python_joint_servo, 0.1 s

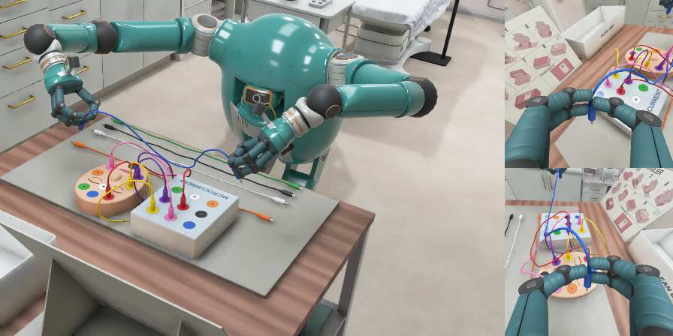R joints 106 60 -51 54 125 -73 25, 704 -164 201, 28 78 -56, 96 -21 18, 2, tips 0 -10 130, 12 8 129, -12 9 131. L joints 118 80 -77 85 -66 43 -121, 700 213 218, 63 -54 -56, -75 -61 -25, 0, tips 0 12 130, 12 -3 130, -12 -7 131. Torso joints 392. Base. Camera 1681 721 912, -77 -36 -53, -47 88 9
right.servo_j([1.857, 1.051, -0.897, 0.950, 2.175, -1.273, 0.431])
right.gripper.move(0.002)
right.move_thumb(0.000, -0.010, 0.130)
right.move_index(0.012, 0.008, 0.129)
right.move_middle(-0.012, 0.009, 0.131)
left.servo_j([2.058, 1.399, -1.342, 1.475, -1.145, 0.757, -2.103])
left.gripper.move(0.000)
left.move_thumb(0.000, 0.012, 0.130)
left.move_index(0.012, -0.003, 0.130)
left.move_middle(-0.012, -0.007, 0.131)
torso.move(0.392)
base.move(0.000, 0.000, 0.000)

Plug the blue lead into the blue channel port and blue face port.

right.servo_j([1.806, 0.951, -0.829, 0.847, 2.223, -1.188, 0.347])
right.gripper.move(0.000)
right.move_thumb(0.000, 0.003, 0.121)
right.move_index(0.012, 0.002, 0.126)
right.move_middle(-0.012, -0.005, 0.124)
left.servo_j([2.008, 1.340, -1.352, 1.480, -1.209, 0.535, -1.976])
left.move_thumb(0.000, -0.001, 0.121)
left.move_index(0.012, 0.005, 0.125)
left.move_middle(-0.012, 0.006, 0.124)
